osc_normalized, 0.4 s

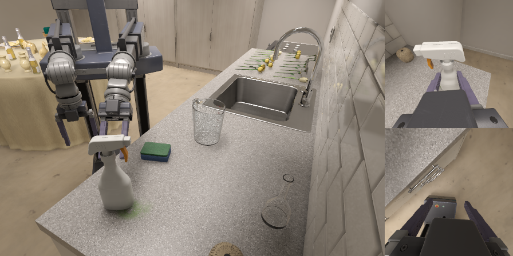R 611 -90 53, 0 0 -100, 0 -100 0, 80. L 846 22 151, 79 -20 -59, -24 -97 0, 39. Camera 1315 77 519, -79 26 -55, 30 95 2

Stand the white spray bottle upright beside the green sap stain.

[0.000, 0.000, 0.000, 0.000, 0.000, 0.000, -1.00, -0.402, 0.094, 0.051, -0.012, -0.071, 0.000, -0.99]
